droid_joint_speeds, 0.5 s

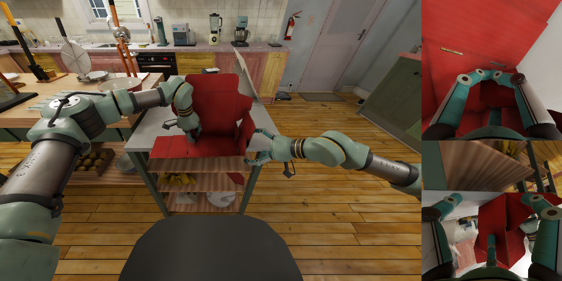R joints 64 66 -68 129 -130 50 145, 499 -177 886, 57 58 -58, -21 78 59, 114, tips 0 -65 146, 56 32 146, -57 32 146. L joints 95 21 -95 79 -116 96 81, 595 81 856, 11 -9 -99, 61 80 0, 1, tips 0 2 144, 2 -7 145, -15 7 144. Torso joints 243. Base. Head 0 42. Camera 105 -3 1286, 74 0 -67, 0 -100 0

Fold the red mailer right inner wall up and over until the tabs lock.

[0.03, -0.02, -0.05, 0.05, -0.11, 0.03, 0.15, 0.20, 0.000, 0.000, 0.000, 0.000, 0.000, 0.000, 0.002, 0.001, 0.002, 0.00, 0.00, 0.00, 0.00, 0.00, 0.00, 0.00, 0.74, 0.000, 0.000, 0.000, 0.000, 0.000, 0.000, 0.000, 0.000, 0.000, -0.001, 0.000, 0.000, 0.000, 0.00, 0.00]
